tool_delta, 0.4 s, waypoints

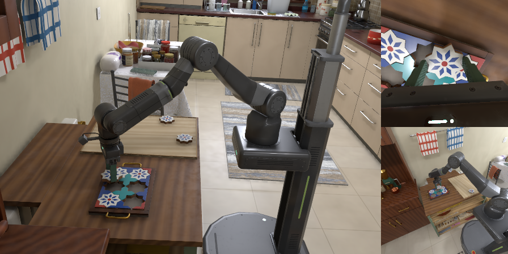R -246 732 1085, 0 100 0, -39 0 92, 68. Base. Camera 787, 2 44 90, 100 -5 0

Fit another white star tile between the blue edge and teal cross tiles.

R500463505500501501491 B500500500
